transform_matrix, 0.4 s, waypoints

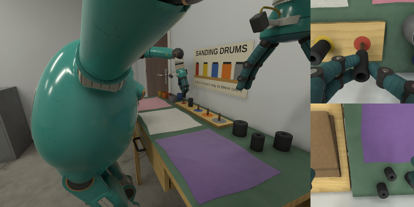R 349 -451 1096, 0 0 -100, 0 100 0, 126, tips 0 -75 146, 12 74 147, -12 74 147. L 511 192 962, 17 -1 -98, 8 100 0, 12, tips 0 16 145, 12 -11 146, -12 -15 147. Base. Camera 28 -640 1160, 31 91 -28, 94 -33 -5
right matrix: -1.000 -0.001 -0.004 0.349 -0.001 1.000 0.002 -0.451 0.004 0.002 -1.000 1.096; gripper: 0.126; thumb: 0.000 -0.075 0.146; index: 0.012 0.074 0.147; middle: -0.012 0.074 0.147
left matrix: -0.981 0.081 0.174 0.511 0.079 0.997 -0.015 0.192 -0.175 -0.001 -0.985 0.962; gripper: 0.012; thumb: 0.000 0.016 0.145; index: 0.012 -0.011 0.146; middle: -0.012 -0.015 0.147
base: 0.000 0.000 0.000

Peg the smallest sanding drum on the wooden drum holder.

left matrix: -0.981 0.081 0.176 0.511 0.080 0.997 -0.015 0.192 -0.176 0.000 -0.984 0.941; gripper: 0.000; thumb: 0.000 0.007 0.142; index: 0.012 -0.006 0.144; middle: -0.012 -0.004 0.143
